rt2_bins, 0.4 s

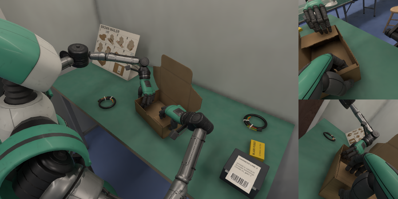R 511 -102 77, 1 41 -91, 3 91 41, 47, tips 15 16 124, 21 78 125, 4 78 125, -13 78 122, -28 80 110. L 510 117 34, -39 6 -92, 6 100 3, 3, tips 16 -41 123, 22 -59 124, 5 -60 124, -12 -59 121, -27 -59 109. Base. Camera 150 -533 668, 42 65 -63, 82 -57 -5

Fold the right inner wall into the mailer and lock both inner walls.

0 129 130 125 97 129 130 134 128 128 128 128 127 128 128 127 128 128 127 128 128 128 128 128 128 128 128 128 128 255 128 128 128 128 128 128 128 128 128 128 128 128 128 128 128 128 128 128
